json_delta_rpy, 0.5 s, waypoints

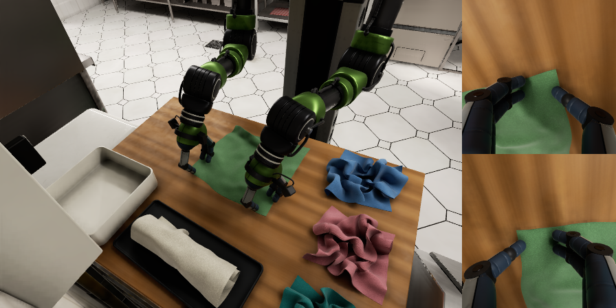R 571 -129 18, -1 0 -100, -99 11 1, 37, tips 0 -28 145, 12 27 147, -12 27 147. L 602 92 17, -2 1 -100, 90 -43 -2, 37, tips 0 27 145, 12 -27 147, -12 -27 147. Base. Camera 960 251 600, -57 -39 -72, -50 87 -7

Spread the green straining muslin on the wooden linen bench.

{"right": {"position": {"x": -1.9, "y": 0.5, "z": -4.9}, "rotation": {"roll": 0.0, "pitch": 0.7, "yaw": -0.1}, "grip": 0.00, "thumb": {"thumb_x": 0.0, "thumb_y": 25.4, "thumb_z": -9.0}, "index": {"index_x": 0.0, "index_y": -19.7, "index_z": -5.9}, "middle": {"middle_x": 0.0, "middle_y": -20.5, "middle_z": -5.9}}, "left": {"position": {"x": -1.8, "y": 1.4, "z": -4.4}, "rotation": {"roll": 0.1, "pitch": 0.5, "yaw": 0.0}, "grip": 0.00, "thumb": {"thumb_x": 0.0, "thumb_y": -24.7, "thumb_z": -9.4}, "index": {"index_x": 0.0, "index_y": 21.8, "index_z": -6.9}, "middle": {"middle_x": 0.0, "middle_y": 21.6, "middle_z": -6.9}}, "base": {"forward": 0.1, "left": -0.1, "turn_left": 0.0}}
